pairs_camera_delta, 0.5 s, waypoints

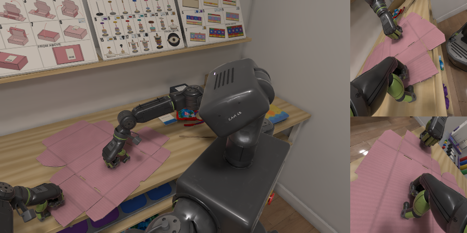R -243 216 945, 10 75 65, -78 47 -42, 9, tips 16 17 107, 20 37 69, 6 44 74, -10 41 66, -21 39 60. L -416 327 774, -1 80 60, -52 50 -69, 8, tips 16 -17 106, 20 -37 68, 6 -44 74, -10 -40 66, -22 -39 60. Base. Camera 1466, 2 -82 -57

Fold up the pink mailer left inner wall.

R: position x=+1 y=+7 z=+4 rotation rx=-0.5 ry=-0.1 rz=-0.1 grip=-1 thumb thumb_x=+0 thumb_y=+0 thumb_z=+0 index index_x=+0 index_y=+0 index_z=+0 middle middle_x=+0 middle_y=+0 middle_z=-1 ring ring_x=+0 ring_y=+0 ring_z=-1 little little_x=+0 little_y=+0 little_z=+0 | L: position x=+5 y=-3 z=+5 rotation rx=-0.1 ry=+0.1 rz=-0.1 grip=-1 thumb thumb_x=+0 thumb_y=+0 thumb_z=+0 index index_x=+0 index_y=+0 index_z=+0 middle middle_x=+0 middle_y=+0 middle_z=+0 ring ring_x=+0 ring_y=+0 ring_z=+0 little little_x=+0 little_y=+0 little_z=-1 | base forward=+0 left=+0 turn_left=+0.0
